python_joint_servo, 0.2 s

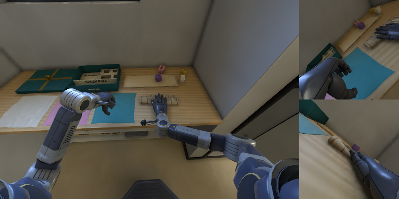R joints 36 45 -105 86 -27 -62 94, 574 -82 792, 51 -3 -86, 86 -5 51, 27, tips 54 105 73, 27 141 99, 4 154 102, -18 145 97, -40 123 85. L joints 50 41 -60 114 32 -89 17, 491 185 937, 6 -1 -100, -98 21 -6, 45, tips 15 -17 124, 21 -77 125, 4 -77 125, -13 -78 122, -28 -80 109. Torso joints 556. Base. Camera 111 -4 1416, 67 -4 -74, -5 -100 0
right.servo_j([0.631, 0.791, -1.837, 1.505, -0.467, -1.084, 1.640])
right.gripper.move(0.027)
right.move_thumb(0.054, 0.105, 0.073)
right.move_index(0.027, 0.141, 0.099)
right.move_middle(0.004, 0.154, 0.102)
right.move_ring(-0.018, 0.145, 0.097)
right.move_little(-0.040, 0.123, 0.085)
left.servo_j([0.881, 0.716, -1.049, 1.993, 0.551, -1.553, 0.302])
left.gripper.move(0.045)
left.move_thumb(0.015, -0.017, 0.124)
left.move_index(0.021, -0.077, 0.125)
left.move_middle(0.004, -0.077, 0.125)
left.move_ring(-0.013, -0.078, 0.122)
left.move_little(-0.028, -0.080, 0.109)
torso.move(0.556)
base.move(0.000, 0.000, 0.000)

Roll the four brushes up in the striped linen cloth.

right.servo_j([0.604, 0.802, -1.809, 1.467, -0.440, -1.060, 1.629])
right.gripper.move(0.030)
right.move_thumb(0.056, 0.103, 0.076)
right.move_index(0.027, 0.142, 0.097)
right.move_ring(-0.017, 0.145, 0.098)
right.move_little(-0.039, 0.121, 0.086)
left.servo_j([0.879, 0.718, -1.048, 1.991, 0.552, -1.553, 0.303])
left.move_index(0.021, -0.076, 0.125)
left.move_ring(-0.013, -0.077, 0.122)
left.move_little(-0.027, -0.080, 0.109)
